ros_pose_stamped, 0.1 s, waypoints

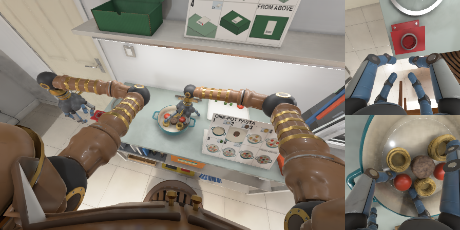R 648 15 28, -5 9 -99, 91 42 0, 57, tips 0 -38 180, 138 0 164, 0 38 180, -138 0 164. L 475 649 170, 0 0 -100, 50 -87 0, 54, tips 0 37 179, 36 0 179, 0 -36 179, -36 0 179. Base. Camera 111 13 818, 58 9 -81, 15 -99 0
right_pose: {position: {x: 0.6479, y: 0.0152, z: 0.0285}, orientation: {x: -0.539, y: -0.841, z: -0.025, w: 0.044}}
right_gripper: {position: 0.0568}
right_thumb: {thumb_x: 0.0000, thumb_y: -0.0382, thumb_z: 0.1796}
right_index: {index_x: 0.1380, index_y: -0.0002, index_z: 0.1644}
right_middle: {middle_x: 0.0001, middle_y: 0.0383, middle_z: 0.1795}
right_ring: {ring_x: -0.1378, ring_y: 0.0001, ring_z: 0.1640}
left_pose: {position: {x: 0.4754, y: 0.6490, z: 0.1698}, orientation: {x: 0.966, y: 0.259, z: -0.001, w: 0.000}}
left_gripper: {position: 0.0538}
left_thumb: {thumb_x: 0.0000, thumb_y: 0.0369, thumb_z: 0.1787}
left_index: {index_x: 0.0363, index_y: 0.0000, index_z: 0.1787}
left_middle: {middle_x: 0.0000, middle_y: -0.0365, middle_z: 0.1787}
left_ring: {ring_x: -0.0365, ring_y: 0.0000, ring_z: 0.1787}
base: {forward: 0.0000, left: 0.0000, turn_left: 0.000}

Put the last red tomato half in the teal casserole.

right_pose: {position: {x: 0.6474, y: 0.0156, z: 0.0286}, orientation: {x: -0.538, y: -0.841, z: -0.029, w: 0.047}}
right_gripper: {position: 0.0595}
right_thumb: {thumb_x: 0.0000, thumb_y: -0.0399, thumb_z: 0.1788}
right_index: {index_x: 0.1452, index_y: -0.0002, index_z: 0.1587}
right_middle: {middle_x: 0.0001, middle_y: 0.0393, middle_z: 0.1785}
right_ring: {ring_x: -0.1448, ring_y: 0.0001, ring_z: 0.1590}
left_pose: {position: {x: 0.4754, y: 0.6485, z: 0.1702}, orientation: {x: 0.967, y: 0.257, z: -0.001, w: 0.001}}
left_gripper: {position: 0.0542}
left_thumb: {thumb_x: 0.0000, thumb_y: 0.0369, thumb_z: 0.1784}
left_index: {index_x: 0.0366, index_y: 0.0000, index_z: 0.1784}
left_middle: {middle_x: 0.0000, middle_y: -0.0368, middle_z: 0.1784}
left_ring: {ring_x: -0.0368, ring_y: 0.0000, ring_z: 0.1783}
base: {forward: -0.0001, left: 0.0001, turn_left: 0.000}
